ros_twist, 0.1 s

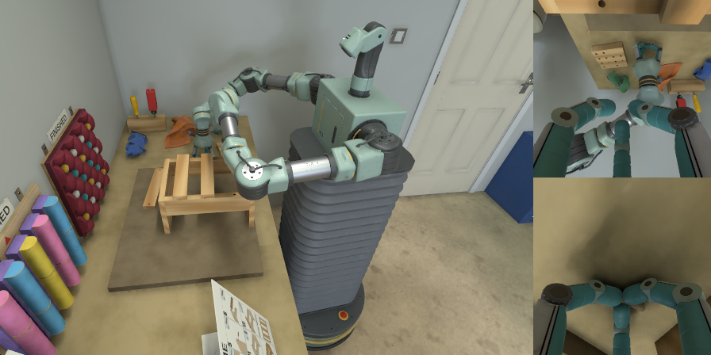R 503 -435 -2, 0 0 -100, -98 -20 0, 4, tips 0 -9 131, 9 5 132, -9 5 132. L 435 -217 305, -6 -69 -72, 89 29 -35, 18, tips 0 17 146, 15 -8 146, -15 -8 146. Base. Camera 556 827 900, -22 -75 -63, -97 24 6

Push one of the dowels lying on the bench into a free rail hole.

right_twist: {linear: {x: 0.002, y: 0.013, z: 0.031}, angular: {x: 0.00, y: 0.00, z: 0.00}}
right_gripper: {position: 0.000}
right_thumb: {thumb_x: 0.000, thumb_y: 0.000, thumb_z: 0.000}
right_index: {index_x: 0.000, index_y: 0.000, index_z: 0.000}
right_middle: {middle_x: 0.000, middle_y: 0.000, middle_z: 0.000}
left_twist: {linear: {x: 0.000, y: 0.000, z: 0.000}, angular: {x: 0.00, y: 0.00, z: 0.00}}
left_gripper: {position: 0.018}
left_thumb: {thumb_x: 0.000, thumb_y: 0.000, thumb_z: 0.000}
left_index: {index_x: 0.000, index_y: 0.000, index_z: 0.000}
left_middle: {middle_x: 0.000, middle_y: 0.000, middle_z: 0.000}
cmd_vel: {linear: {x: 0.000, y: 0.000}, angular: {z: 0.00}}
